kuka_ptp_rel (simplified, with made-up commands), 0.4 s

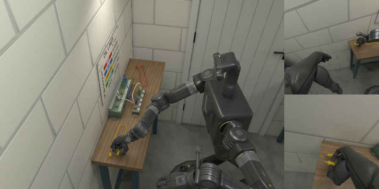R joints 65 -2 -64 75 17 -89 101, 586 90 28, 18 34 -92, 84 -54 -4, 2, tips 18 35 106, 19 58 106, 7 45 62, -10 41 56, -22 41 51. L joints 99 99 -65 115 107 -77 26, 348 402 256, 0 -34 -94, -100 0 0, 96, tips 15 12 123, 21 -106 124, 4 -106 125, -13 -107 122, -28 -104 102. Torso joints 283. Base. Camera 522 955 1296, -6 -73 -69, -100 8 0

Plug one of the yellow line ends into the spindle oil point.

R: PTP_REL {A1 2.56, A2 2.56, A3 -0.42, A4 5.28, A5 1.84, A6 -3.90, A7 -2.91}
R: GRIP(0.0)
R: SET_index({index_x -1.0, index_y 0.8, index_z 0.1})
R: SET_ring({ring_x 0.1, ring_y 2.3, ring_z -0.2})
L: PTP_REL {A1 -0.04, A2 0.03, A3 -0.05, A4 0.10, A5 -0.04, A6 0.09, A7 0.04}
